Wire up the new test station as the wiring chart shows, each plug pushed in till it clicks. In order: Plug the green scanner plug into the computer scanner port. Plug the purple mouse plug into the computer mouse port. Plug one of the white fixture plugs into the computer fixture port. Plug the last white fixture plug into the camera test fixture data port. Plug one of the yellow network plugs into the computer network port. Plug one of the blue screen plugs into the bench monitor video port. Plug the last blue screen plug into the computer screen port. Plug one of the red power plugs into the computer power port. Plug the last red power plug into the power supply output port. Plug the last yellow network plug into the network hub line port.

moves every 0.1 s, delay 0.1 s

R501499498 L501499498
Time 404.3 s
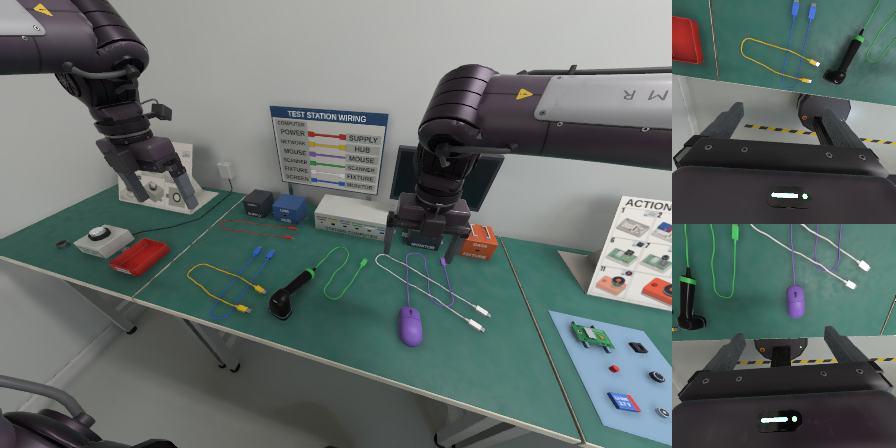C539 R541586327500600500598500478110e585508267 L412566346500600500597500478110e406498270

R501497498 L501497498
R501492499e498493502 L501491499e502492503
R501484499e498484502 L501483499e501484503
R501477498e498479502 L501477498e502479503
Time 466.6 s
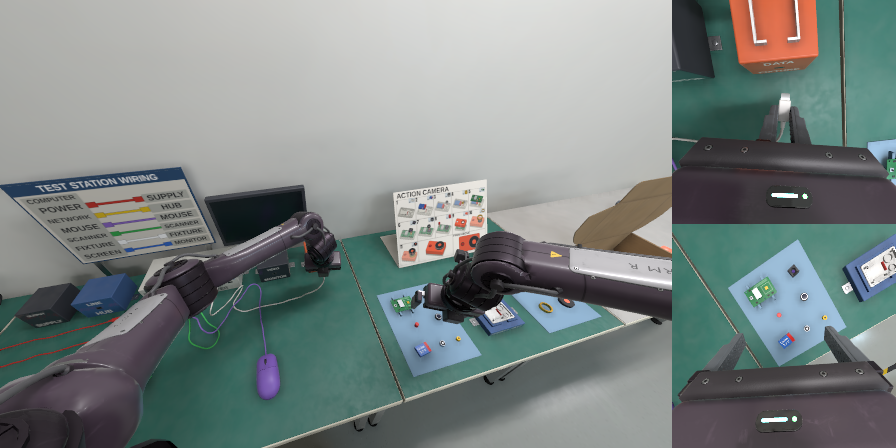C539 R565636326508594534598500478110e613540261 L488662377495594534599500516015e433589309

L497515510500495500500
L497509504
L499503500
hold
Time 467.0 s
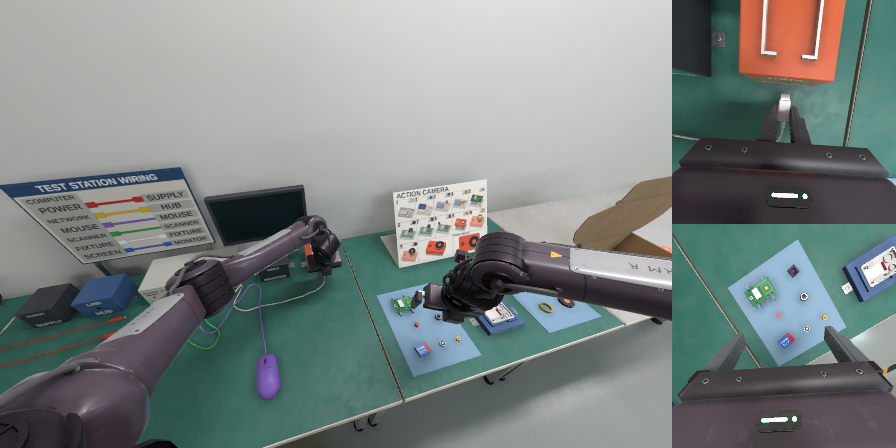C539 R565636326508594534598500478110e613540261 L487667381492594533597500525015e436590309

hold
L498498502
L497498506501500500500
L497499507
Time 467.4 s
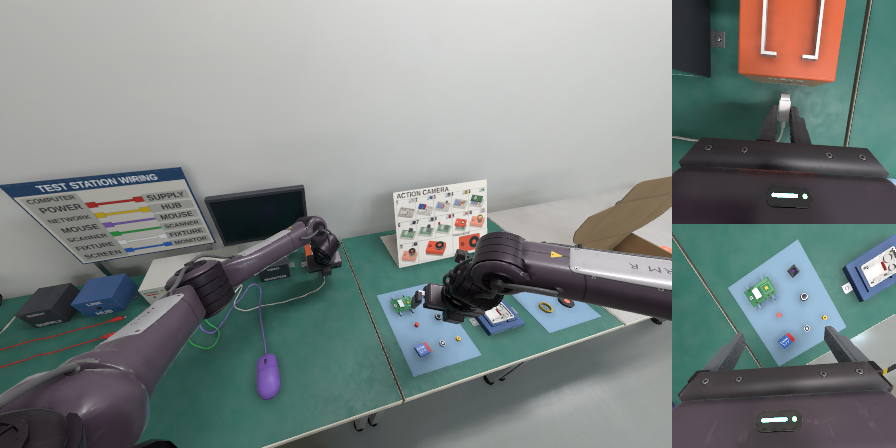C539 R565636326508594534598500478110e613540261 L487667382492594533597500524015e436589309

L497499506
L497498506
L497498507
L497498509
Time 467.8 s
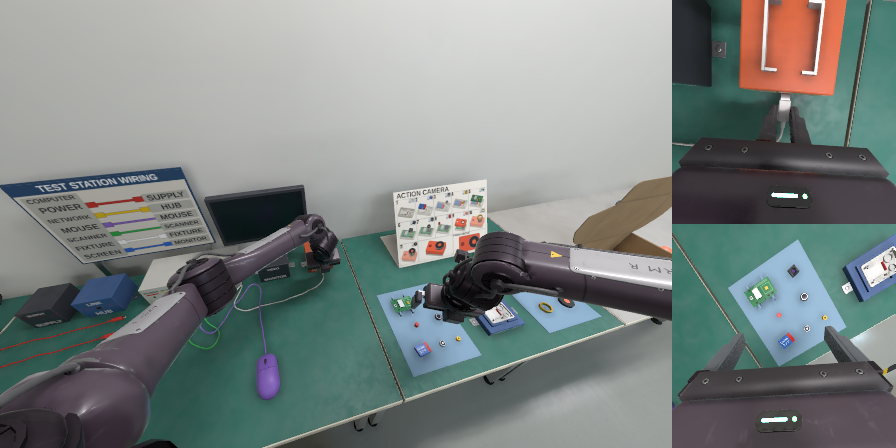C539 R565636326508594534598500478110e613540262 L486667386492594533597500524015e438588310

L496498512
L497498512
hold
hold
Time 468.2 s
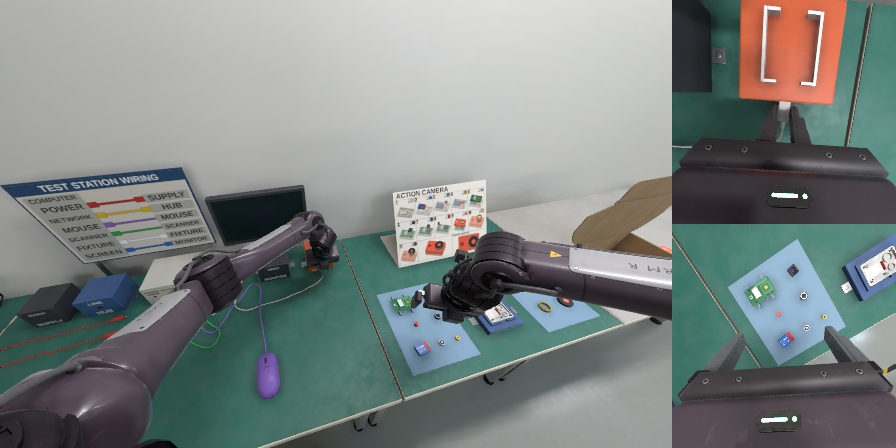C539 R565636326508594534598500478110e613540263 L485667388492594532597500524015e440587312

L499499501
L500499497
L500498496
L500498496
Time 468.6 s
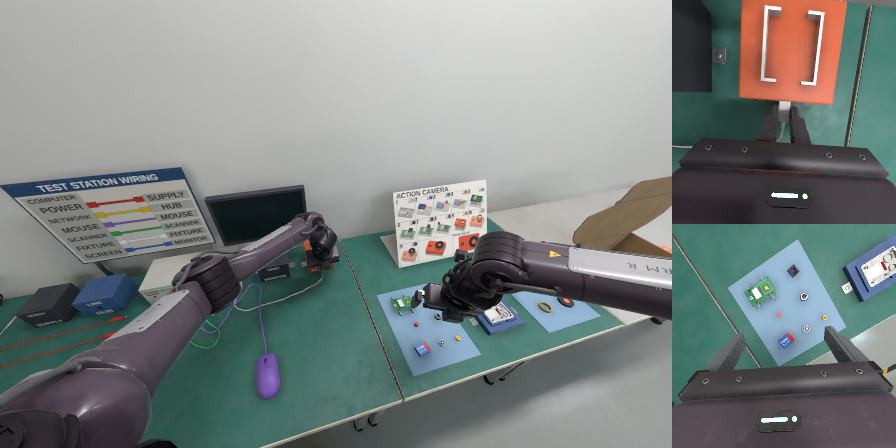C539 R565636326508594533598500478110e613540261 L486667387492594534597500525015e438588310

hold
hold
L500498497500500500517
hold
